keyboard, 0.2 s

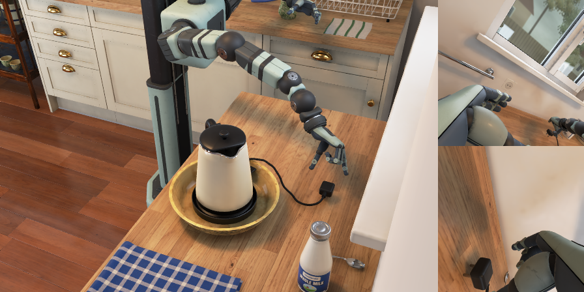R 279 872 1021, -15 81 -57, 88 -15 -45, 59, tips 13 -10 103, 13 87 105, 5 37 64, -8 34 58. L 278 682 1645, -32 10 -94, -95 -5 32, 81, tips 13 10 103, 18 -89 104, 3 -89 105, -11 -90 102. Camera 951, -2 61 79, 100 3 0

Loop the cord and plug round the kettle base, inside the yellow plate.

R> x1 ring 0 0 -1
